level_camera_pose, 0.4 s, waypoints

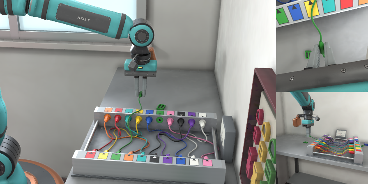R 13 558 1225, 0 100 1, -100 0 9, 12. Camera 651, 0 41 91, 100 0 0
R503639556500600501400500509012

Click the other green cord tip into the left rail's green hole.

R515638523500600500401500510000
